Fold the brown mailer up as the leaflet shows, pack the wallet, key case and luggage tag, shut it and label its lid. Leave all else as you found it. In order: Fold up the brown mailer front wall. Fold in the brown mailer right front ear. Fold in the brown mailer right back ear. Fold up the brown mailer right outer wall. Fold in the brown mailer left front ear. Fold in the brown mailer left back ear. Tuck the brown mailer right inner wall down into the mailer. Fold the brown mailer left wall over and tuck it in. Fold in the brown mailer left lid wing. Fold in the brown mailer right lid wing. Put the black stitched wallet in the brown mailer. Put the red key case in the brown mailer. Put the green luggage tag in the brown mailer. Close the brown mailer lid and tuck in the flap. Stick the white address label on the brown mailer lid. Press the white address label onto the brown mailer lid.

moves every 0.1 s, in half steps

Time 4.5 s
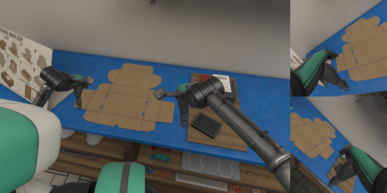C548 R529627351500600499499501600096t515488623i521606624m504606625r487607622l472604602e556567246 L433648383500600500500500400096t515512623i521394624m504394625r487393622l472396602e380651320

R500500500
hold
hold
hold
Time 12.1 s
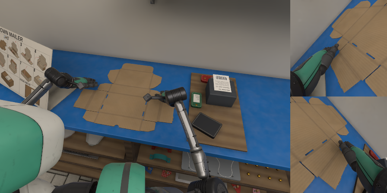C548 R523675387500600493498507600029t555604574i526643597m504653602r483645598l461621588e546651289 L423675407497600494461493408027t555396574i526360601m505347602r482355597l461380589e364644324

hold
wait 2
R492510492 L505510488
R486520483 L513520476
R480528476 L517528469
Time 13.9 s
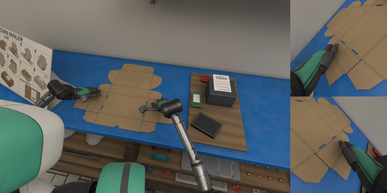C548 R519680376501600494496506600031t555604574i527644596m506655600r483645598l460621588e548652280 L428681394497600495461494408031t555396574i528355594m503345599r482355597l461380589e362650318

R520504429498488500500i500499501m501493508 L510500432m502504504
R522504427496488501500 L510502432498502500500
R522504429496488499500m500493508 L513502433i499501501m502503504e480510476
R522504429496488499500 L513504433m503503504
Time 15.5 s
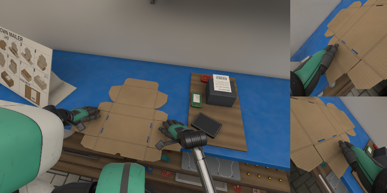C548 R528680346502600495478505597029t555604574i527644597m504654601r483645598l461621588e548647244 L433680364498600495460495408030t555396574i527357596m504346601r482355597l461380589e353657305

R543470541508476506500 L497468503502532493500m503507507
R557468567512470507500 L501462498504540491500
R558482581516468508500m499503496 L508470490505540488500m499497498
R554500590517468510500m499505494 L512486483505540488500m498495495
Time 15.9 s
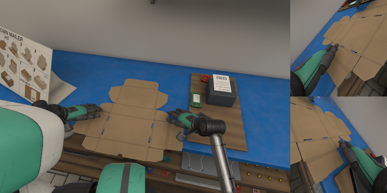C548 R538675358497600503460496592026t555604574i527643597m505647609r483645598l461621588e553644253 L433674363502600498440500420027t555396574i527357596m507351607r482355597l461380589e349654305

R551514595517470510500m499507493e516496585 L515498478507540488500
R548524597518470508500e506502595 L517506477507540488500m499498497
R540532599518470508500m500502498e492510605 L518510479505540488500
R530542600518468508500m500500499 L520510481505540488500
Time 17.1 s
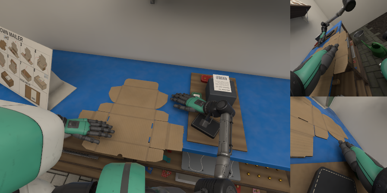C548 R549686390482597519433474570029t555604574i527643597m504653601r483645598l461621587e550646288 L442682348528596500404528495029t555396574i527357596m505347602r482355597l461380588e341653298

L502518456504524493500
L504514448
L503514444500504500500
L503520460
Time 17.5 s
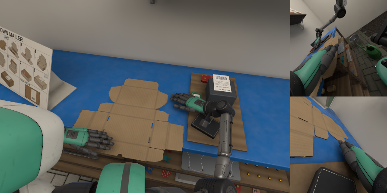C548 R549686390482597519433474570029t555604574i527643597m504653601r483645598l461621587e550646288 L443685337530596500405530503029t555396574i527357596m505347602r482355597l461380588e339653294

L500528484
L501530498
R496500501500498500500 L500528502
R478498509500494500500 L500518500
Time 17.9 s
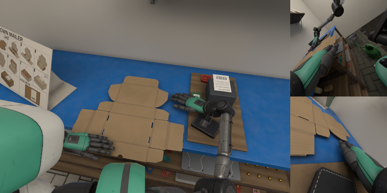C548 R548686390482597518432474569029t555604574i527643597m504653601r483645598l461622587e550646288 L443690337530595500405530503029t555396574i527357596m505346601r483355597l461379588e339654291

R458498520500488500500
R444500526500486500500 L500502500l499498498
R446500525500486500500 Ll499498497
R465500517
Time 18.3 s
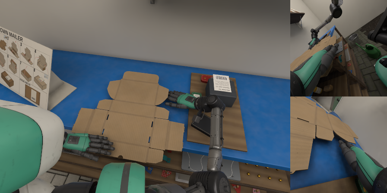C548 R538686395481597517426474563029t555604574i527643597m504653601r483645598l461622587e547647294 L443691337530595500405530503029t555396574i527357596m505346601r483355597l461378586e339655291

R485498508500496500500l499502497 Ll499499497
L500500500r500501501
Ll499498496
Ll499498496
L502496508l499498496
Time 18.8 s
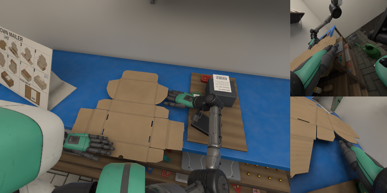C548 R537686396480597516426475562029t555604574i527643597m504653601r483645598l460621587e546647295 L443691337530595500405530503029t555396574i527357596m505346601r483355597l461378586e339655291

L509490519l498498495
L512482524499496502500l498497495
L515478519497488503500l500499498
L515474511493478506500
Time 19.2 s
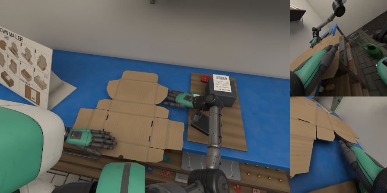C548 R537686396480597516426474562029t555604574i527643597m504653601r483645598l460621587e546647295 L445687341528596499404528497029t555396574i527357596m505346601r483355597l460378586e341655294

L517472504492470508500
L520472499492466508500
L524472498492464508500
L524472498490462511500
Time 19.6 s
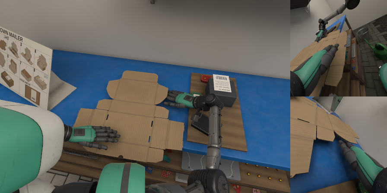C548 R537686396480597516426474562029t555604574i527643597m504653601r483645598l460621587e546647295 L448683341523597499405523476029t555396574i527357596m505347601r483355597l460379587e344656296

L527472502490462511500
L532478503490464509500
L534488504492464508500
L535498500492464508500
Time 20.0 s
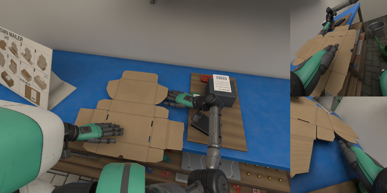C548 R537686396480597516426475562029t555604574i527643597m504653601r483645598l460622587e546647295 L455678342517599497415513449029t555396574i527357596m505347602r483355597l460379587e352660298

L533510492492464510500
L521528485492472508500
L500550482497484505500
L484552485
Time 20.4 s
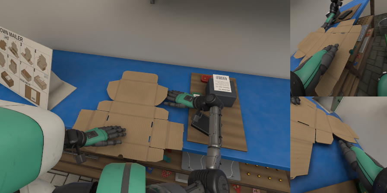C548 R538686395481597516426475562029t555604574i527643598m504653601r483645598l460622587e546647295 L458684339514599497425509435032t555396574i527357596m506342596r483351592l460378587e359665296

L485538489m499502503r499502502
L490524494m498506508r499503504l500499498
Li500501502m498508510r499504506
Ri500501498 Lm498509511r499505507l499499499
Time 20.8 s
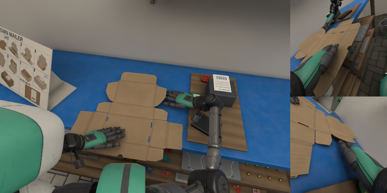C548 R538686395481597516426475562029t555604574i527642598m504653601r483645598l460622587e546647295 L457685339516599500425512435033t555396574i527354594m505341594r483350590l461377586e357665293

R498496500500498500500 Li500503503m498510512r499506508
R493486506503488503500i500502498 Li500502503m498510513r499509511l499499498
R488476511506476507500i500502498 L493518498489500507500i500503504m498511514r499510511
R483470514507470511500 Lr499510512l500500499
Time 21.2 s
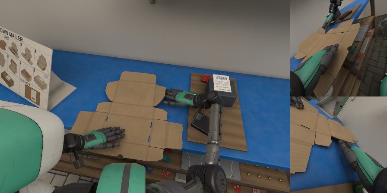C548 R536684396477596517422472556029t555604574i526643597m504653601r483645598l460622587e545646299 L457685339516599500425512435033t555396574i526355596m505341595r482351592l460377586e356665293

R481468515505468511500 Li500504504m498511513r499510512
R481468515505468511500i501502498 Lm498511513l499499497
R479466513504468509500 Li501502502m498512513r499510512l499498496
R478464501499472506500 Lr499510511l499497495
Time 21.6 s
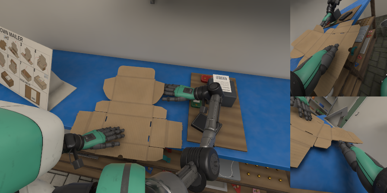C548 R533678399467593514414464537029t555604574i525642598m504653601r483645598l460622587e542640310 L457684339517599501425513435031t555396574i527358598m504343597r482352593l460378587e356665293

R479460489491474504500i503503497 Lm499513513l499497494
R480460478486476503500i503503496 Li500499499m499514515r499511512l500497496
R480460476484478504500i504503496 Lm499515515l500499498
R481466465484478504500l500501498 Lr499512513
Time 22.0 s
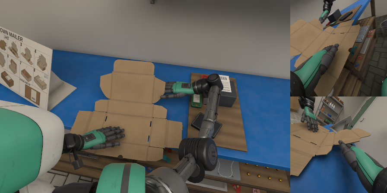C548 R528669394462592499410463524029t555604574i525642599m504653601r483645598l460622586e540635316 L457684339517598501425514436031t555396574i527357598m504343598r482352594l460377586e356665293

R483470457482480504500i505503495l500502498 Li500499499m498516516r499513513
R485476448482482502500 Lr499513513
R487478446482484502500i504504495e520504479 Lr499514513
R489490445484486500500t501500500l500502498e527502469 Lm498516515r499514513
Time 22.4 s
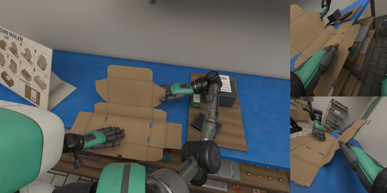C548 R525665383462591484408464518029t556604574i527643598m504653601r483645598l460624585e542636313 L457684339517599501425514436030t555396574i527356597m504345600r482354596l460378587e356665293

R491504445483490498500i503504494e532502463 Lm499516516r500514513
R493512444483492496500t499501500i503503495e529504460 Lm499516516r500514513
R492518442480494494500i503501497l500499500e526508461 Lm499517516r500514513
R492534440475498490500t498501500i504500498l500499501e521512458
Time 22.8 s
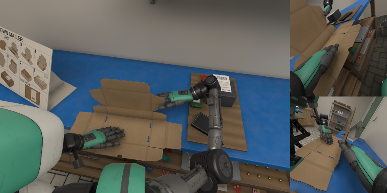C548 R524666372465589471407469518032t558603574i527647592m504653601r483645598l460624584e548636306 L458684339517598501425514436030t555396574i527356597m504346601r482355597l460378587e356665293

R494552440470502487500t497501500i504499499l500499501e519514458 Lm499517516r500514513
R500556449469506483500i504499498 Lm499517516
R503550462473506484500t497501500i503500498
R504538474485504487500i501498500
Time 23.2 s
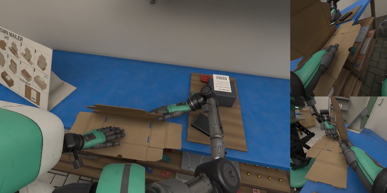C548 R524675362471585457405480526033t556604574i530651586m504653601r483645598l460623585e551639299 L457684339518598501425514436030t555396574i527356597m504346601r482355597l460378587e356665293

R500530484i499496504 Lm499518516
R500518490i498494507
Rt498501500i498494508m500498502
Ri497494508 Lm499518516r501514513
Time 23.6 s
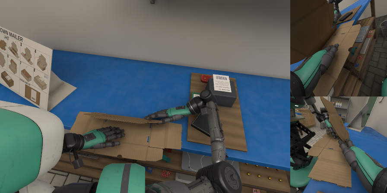C548 R524678360471585455405482527034t556604575i530649586m505657597r483645598l460623585e552639297 L458684339518598501425514436030t555396574i527356597m504346601r482356598l460378587e356665293

Ri497494509m500498503
Rt499501500i497493510m500497505
Rt498501500i497493510 Lr500513513
Rt497501500i497493510m499494507 Lr500513512
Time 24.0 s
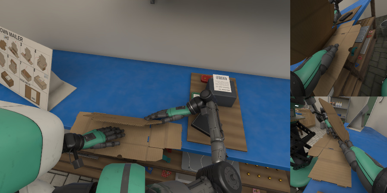C548 R524678360471585455405482527033t556603575i528648589m505656599r483645598l460623585e552639297 L458684339518598501425514436029t555396574i527356597m504346602r482356598l460378587e356665293

Rt495502499i497493510m499494507 Lm499518516
Rt497501499i497493510
R502508501t498501499i498493509m500495506
Lr500512512
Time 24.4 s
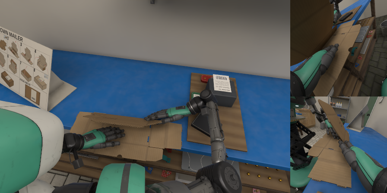C548 R524678360471585456405481526032t555603575i527647592m504655601r483645598l460623585e552639297 L458684339518598501425514436029t555396574i527356597m504346602r482356598l460378587e356665293

R501504504501500496500t499501498i498492509
R502482518512498497500t497502498i497492510m500496505
R507458537526500498500i497492510 Lr500511511
R519444561536506496500i498491511m500497503 Lm498518517
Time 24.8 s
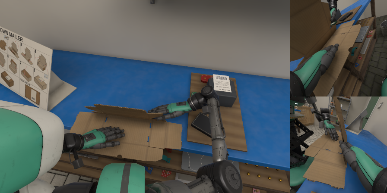C548 R524673365471589466405478524026t553605574i523642599m504651606r483645598l460623585e552639297 L457684339518598501425514436029t555396574i527356597m505346602r482355598l460378587e356665293

R532450575538512495500t499501499i501492509m500502497
R540470573532516494500t502500500i502493507
R541490560523516494500t503499501i502496503
R541502552519516493500i502500500 Lr500511510
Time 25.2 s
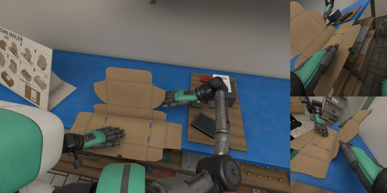C548 R531668377472595485407477529023t555605574i525634607m504653603r483645598l460623585e552636301 L457684339518598501425514436030t555396574i527356597m504346602r482355598l460378587e356665293

R542504546519516493500t501499501i502505495
R551504531517516492500t501499500i501506494 Lm498519516
R562502512514514490500i500505495 L495522495r501512510
R570502502514514490500t501500500i500505494 L507492502e523494536
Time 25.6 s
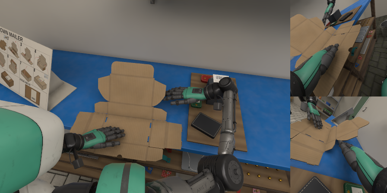C548 R543668384476597500410478537028t556604574i526641600m504653602r483645598l460623585e553634301 L458684339517598501425514436029t555396574i527356597m504347603r482357599l460378586e356665293

R567498494512512491500t500501500 L513460513486502512500
R536472469510512500500 L494444528491516513500m499516513r501511509
R500438438510512506500 L467442541496532511500m500511508r500500501
R472418418509512510500t501499500e537500386 L449442545502540508500m501496497r500492493
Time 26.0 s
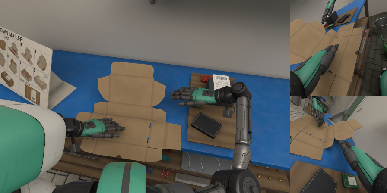C548 R549661377477597510413475543029t556604574i526643597m504653602r483645598l460623585e559632289 L455673345510599496416507446020t555396574i527356597m503365618r483366607l460378586e358661304

R461418415509510512500t501500500e513520398 L449440545504542507500m501488491r499490492
R445444418508510515500t500500501e490548408 L452442549504542507500m501487490r500493493
R428470423508510515500 L457442551503542505500m501490491r500495496
R411502429508510515500 L459446551503540505500m501493493r500497497
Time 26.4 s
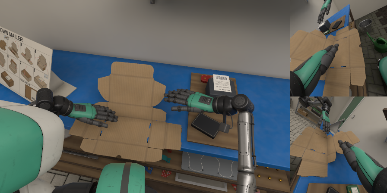C548 R536651361470594518419465547029t557603575i527643597m504653602r483645598l460623585e559639270 L445662355505600497404504473028t555396574i527356597m504350606r483355598l460378586e354651313

R403516437507512513500t497501500 L461442551506540507500l500499499
R399528440507512513500t496502500 L464442548506540507500r500499498
R398530442508510515500t497501500 L468444545503538505500m500499499r499498497l500499498
R398530442508510515500t501500500 L480464529503526503500l500498497
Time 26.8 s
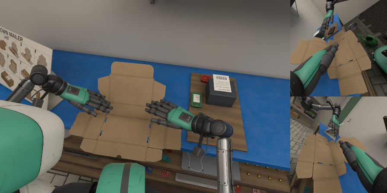C548 R518655351464590525425456550028t553605575i527643597m504653602r483645598l460623585e546653253 L439652364501600500400501497029t555396574i527356597m505347602r483357600l460377586e356642322

R405528447507510513500 Ll500498498
R438516463 Lr500497497l499498498
R474506486503502503500t499500500 L500500500
R498500499500500502500t501500500 Lr500497496l500499499
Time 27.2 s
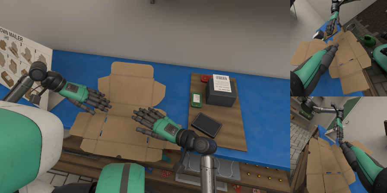C548 R505658344461587531431450552029t554604575i527643597m504653602r483645598l460623585e536658242 L438650365500600501400500502029t555396574i527356597m505346602r482355598l460377585e357641323

R502502501t501500500 Lr500498497
Lr500500499
R497500503 L496500501r500501501 B499500499
R492500510500498500500t501500500 L491500504500498500500 B498500497
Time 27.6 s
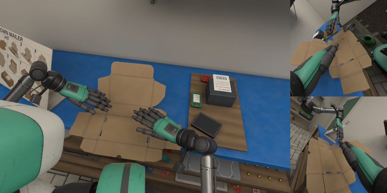C548 R505658344460587530431450552029t556604574i527643597m504653602r483645598l460623585e535658242 L438651366500600501400500502029t555396574i527356597m505346602r482355597l460375583e357641323

R488500517500496500500t501500500 L484500510500496500500 B495499493
R481500525500494500500 L477500514500494500500 B493498489
R475500533500494500500t498501500 L471500517500494500500 B490497485
R471498539500494500500t499500500 L466498519500494500500 B488497483
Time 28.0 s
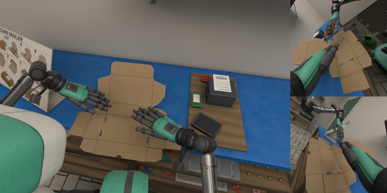C548 R505658344460587530430451552029t556604574i527643597m504653602r483645598l460623585e539658243 L438651366501600501400501501029t555396574i527356597m505346602r482355598l460375583e357640322

R466498544500492500500 L459498525500492500500 B486496480
R462498548502490499500 L454498528500490500500 B485496478
R459498552502490499500 L452500529500490500500 B484496477
R459498555501492502500 L453500530500490500500 B484496477
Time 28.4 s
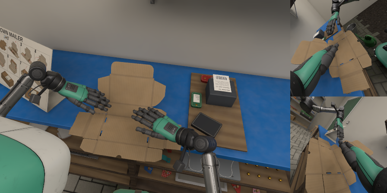C548 R505658344460587529430451552029t556604574i527643597m504653602r483645598l460623585e545658243 L437651366501600501400501501029t555396574i527356597m505346602r482355598l460375583e359639320

R458498552501492502500 L451500529500490500500 B484496477
R460498550502492499500 L453500529500490500500 B485496477
R464500547502492499500 L458500526500492500500 B486497479
R467500543500492500500 L462498523500492500500 B488497482
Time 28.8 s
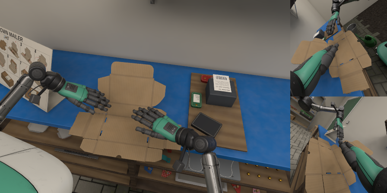C548 R505658345460587530430451552029t556604574i527643597m504653602r483645598l460623585e548658243 L437651366501600500400501501029t555396574i527356597m505346602r482355598l460375583e360638317

R473500535501494502500 L467500520500494500500 B489497485
R479498526501496502500 L475500517500496500500 B491497487
R486498519 L485500511 B494498491
R492500512500498500500 L492498506500498500500 B497499495
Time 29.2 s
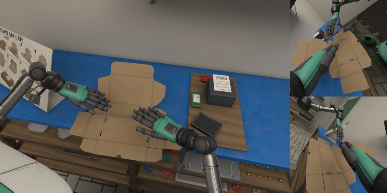C548 R505658344460587530431450552029t556604574i527643597m504653602r483645598l460623585e548658243 L437650365501600501400501501029t555396574i527356597m505346602r482355598l460375583e361638315

R496500506
hold
hold
hold
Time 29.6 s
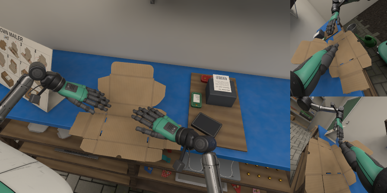C548 R504658345460587529430450552029t556604574i527643597m504653602r483645598l460623585e548658243 L437651366501600500400501501029t555396574i527356597m505346602r482355598l460375583e361638315

hold
Lt511508504i499505505m500502502
Lt523533520i497514514m499513511r501506506l500502502
Lt514562538i495528523m499528519r502512511l503507509
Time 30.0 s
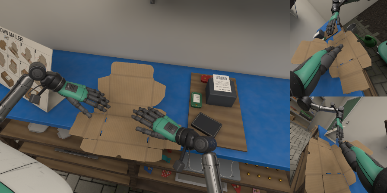C548 R505658344460587529430450552029t556604574i527643597m504653602r483645598l460623585e548658243 L437651366501600500400501501039t573415587i525366607m504355610r483359601l460377585e361638315

Lt480584544i495529520m499531516r504529520l508513514
Lt442584530i497520512m500527511r504524515l510514514
Lt447556511i499512505m500518505r503516508l507510508
Lt471527499m500512503r501512505l503505504
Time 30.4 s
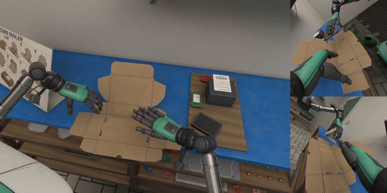C548 R505658344460587529430450552029t556604574i527643597m504653602r483645598l460623585e548658243 L437651366501600500400501501096t523506625i521395624m504389625r487386619l470392599e361638315

Lt489510497l501502502
Lt494504499l502503502
Rt510493504i499496505m500498502 Ll502503502
Rt523468520i498489512m500488510r501495506l500499502
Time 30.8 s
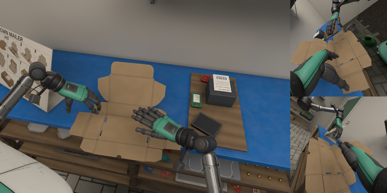C548 R505658344460587529430450552031t562600577i526641600m504652604r483645598l460623585e548658243 L437651366501600500400501501096t516512623i521399626m504393626r487393622l472395602e361638315

Rt514438538i496473522m500471519r502484514l503496505
Rt479415545i496472520m500468517r504477517l507491510
Rt441415530i497481512m500469512r504471516l510485514
Rt446446511i498487506m500481505r503479510l507489510
